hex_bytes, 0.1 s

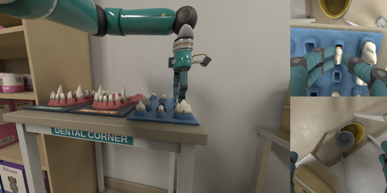R 293 -108 92, 0 100 0, -70 0 72, 126, tips 0 -75 146, 12 74 147, -12 74 147. L 119 53 322, 1 100 0, -20 0 -98, 8, tips 0 12 146, 12 -12 147, -12 -13 147. Base. Head 46 8. Camera 88, 0 14 99, 100 0 0

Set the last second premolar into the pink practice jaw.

8008008008008008000008008008008008008008008008007797C17B2802801728FFF800800800800800800800800800800800800800800
